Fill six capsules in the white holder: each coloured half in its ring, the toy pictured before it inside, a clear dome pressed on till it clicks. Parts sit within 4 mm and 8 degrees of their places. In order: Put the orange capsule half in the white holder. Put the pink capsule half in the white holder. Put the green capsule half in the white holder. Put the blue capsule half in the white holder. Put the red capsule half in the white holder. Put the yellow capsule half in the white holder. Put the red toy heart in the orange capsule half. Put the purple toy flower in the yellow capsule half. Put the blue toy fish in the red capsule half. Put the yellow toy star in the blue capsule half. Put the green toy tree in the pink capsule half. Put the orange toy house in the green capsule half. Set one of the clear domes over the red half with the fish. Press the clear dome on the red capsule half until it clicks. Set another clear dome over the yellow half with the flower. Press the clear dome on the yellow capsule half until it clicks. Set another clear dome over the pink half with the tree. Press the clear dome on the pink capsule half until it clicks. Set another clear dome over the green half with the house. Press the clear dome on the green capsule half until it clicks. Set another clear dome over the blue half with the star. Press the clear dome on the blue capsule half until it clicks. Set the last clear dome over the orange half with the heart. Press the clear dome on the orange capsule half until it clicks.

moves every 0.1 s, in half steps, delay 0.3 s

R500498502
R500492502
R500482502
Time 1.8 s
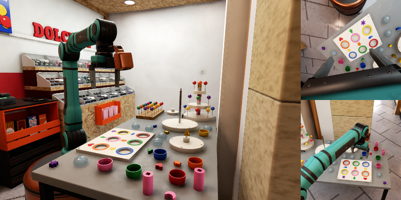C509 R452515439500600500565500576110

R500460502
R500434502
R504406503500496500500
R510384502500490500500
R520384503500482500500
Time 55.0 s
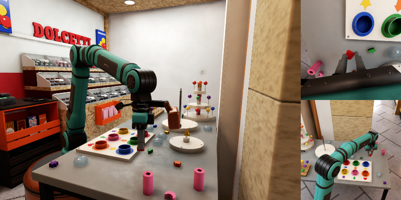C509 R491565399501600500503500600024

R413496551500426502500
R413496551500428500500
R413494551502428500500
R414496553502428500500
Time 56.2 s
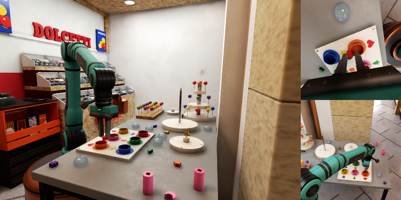C509 R453564421501600500410501544024

hold
hold
hold
R499506504
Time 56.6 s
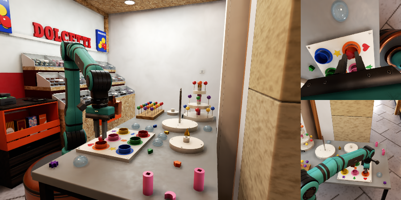C509 R449566423500600500406500535024

R499516506
R499524504
R499526504
R500520502
R500514502
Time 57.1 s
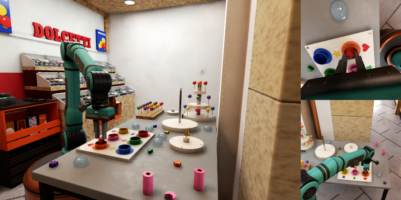C509 R449568424500600500406500535024

hold
R500502502500500500508
R500500502
hold
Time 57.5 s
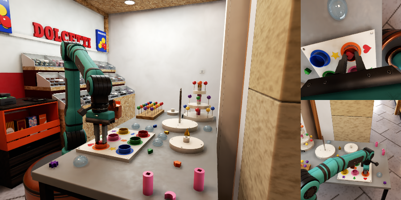C509 R449571424500600500406500535024

hold
hold
R500490502
R500486502
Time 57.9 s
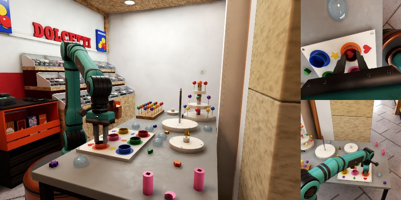C509 R449571424500600500406500535032

R500484502
hold
hold
hold
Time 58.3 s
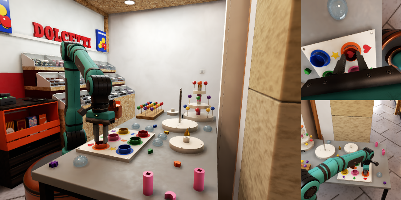C509 R449570424500600500406500535032

hold
R499502504
R499508506500500500475
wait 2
R499500504
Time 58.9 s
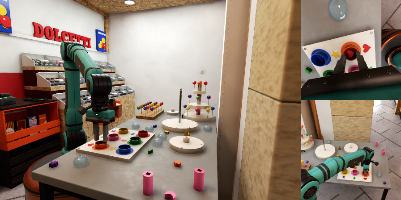C509 R449570424500600500406500535030

R499500504
R500504502
R500510502
R500516502
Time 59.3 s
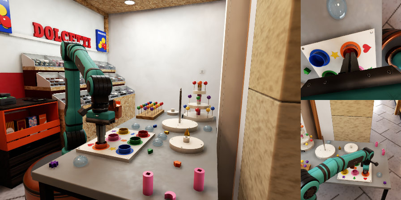C509 R449571425500600500406500535004

R500516502
R500514502
hold
R498504500
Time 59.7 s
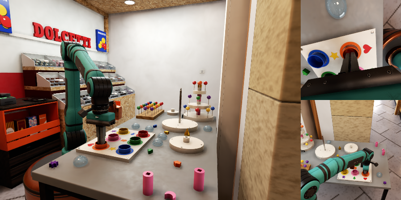C509 R449573425500600500406500535004

R498502498500502500500
R499502496
R499502496500504500500
R499502496
hold
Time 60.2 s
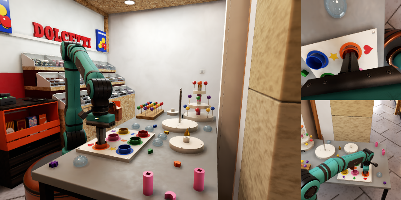C509 R449574424500600500406500535004

R498492500
R498482500
R498472502
R498468502
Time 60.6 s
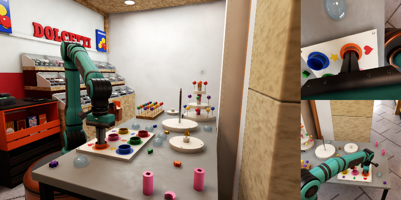C509 R449574424500600500407500537004

R500474502
R500484502500500500532
hold
hold
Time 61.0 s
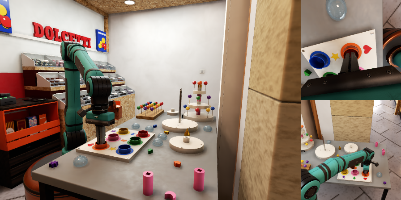C509 R449571424500600500407500537004

hold
hold
hold
R494488497500498500500
